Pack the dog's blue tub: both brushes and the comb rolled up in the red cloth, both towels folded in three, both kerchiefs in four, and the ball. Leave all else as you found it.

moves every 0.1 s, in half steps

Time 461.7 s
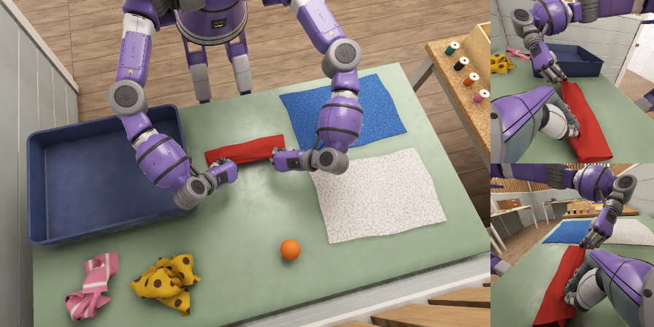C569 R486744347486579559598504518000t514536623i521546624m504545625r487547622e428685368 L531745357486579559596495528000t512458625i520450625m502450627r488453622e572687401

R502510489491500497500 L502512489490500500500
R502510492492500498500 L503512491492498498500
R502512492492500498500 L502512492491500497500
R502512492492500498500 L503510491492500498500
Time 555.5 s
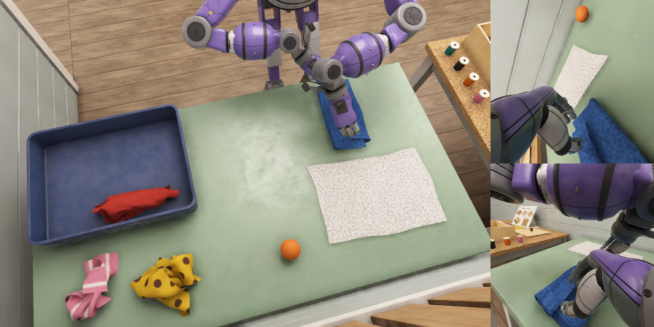C569 R583741423552585512552480417036t515521624i521572625m504572625r487573622e469705442 L590741379548587512482496598036t515478624i521428625m504428625r487427621e627691437

R557502502492490503500 L548506521485474506500
R562504506493492504500 L553508522486478505500
R564506510495494503500 L558510521489484502500
R553512510498496501500 L550514517496492501500e543504517
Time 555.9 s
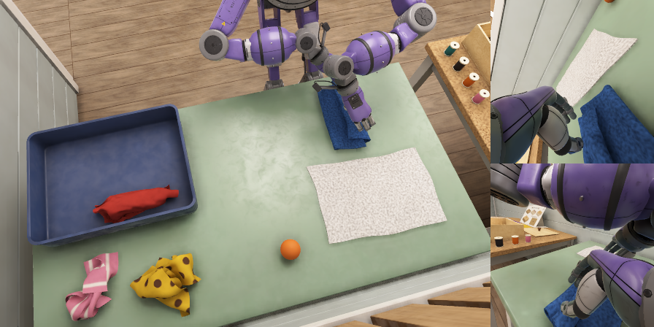C569 R596742424549587511558478422036t515521624i521572625m504572625r487573622e483712436 L602743384543590510467506594036t515478624i521428625m504428625r487427621e638694441

R537518509 L538518510
R526522506 L526522506
R519526507 L518528505
R511524502 L511526502
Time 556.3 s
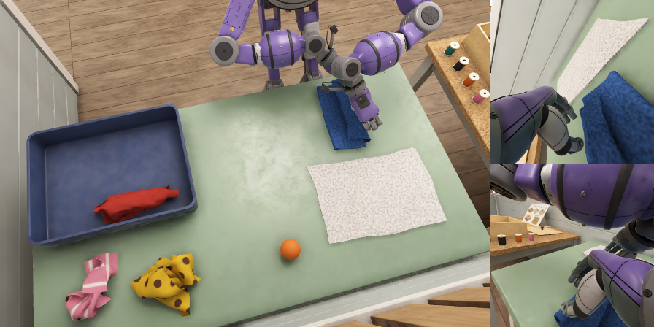C569 R603746426548587512558478422036t515521624i521572625m504572625r487573622e490717436 L608747385543590510466506594036t515478624i521428625m504428625r487427621e643696444

R503522501 L506520501
R500512500 L500510500
hold
hold
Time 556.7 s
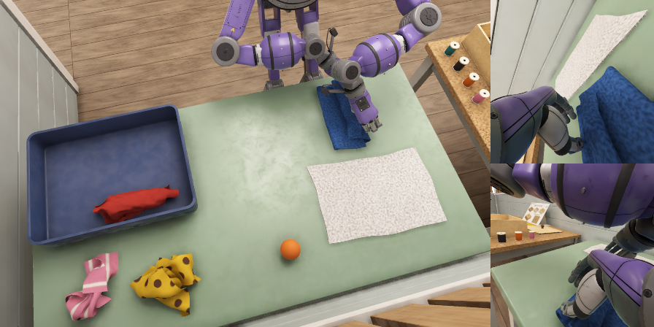C569 R603749426549587512558478422036t515521624i521572625m504572625r487573622e490719437 L609750385543590510465506594036t515478624i521428625m504428625r487427621e643697444

hold
R492502498e491492497 L492504498
R483506497 L483506497
R479504495 L479504495
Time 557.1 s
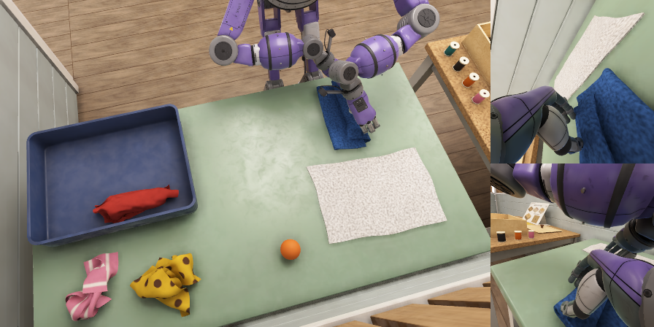C569 R601750425548587512558478422036t515521624i521572625m504572625r487573622e488717437 L607751385543590510465506594036t515478624i521428625m504428625r487427621e641698444

R481500493 L481502496
R482500495 L482502495
R481502496 L482502495
R479502495 L481500496
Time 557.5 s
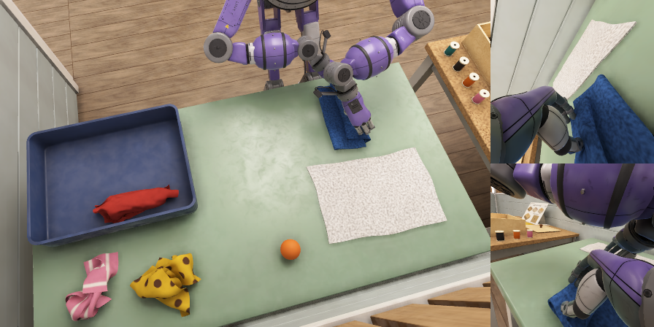C569 R597750424548587511558478422036t515521624i521572625m504572625r487573622e484716438 L603751384543590510465506594036t515478624i521428625m504428625r487427621e637698443

R479500495 L481500496
R481500496 L481500496
R481500496 L482500495
R481500496 L482500495e483494492
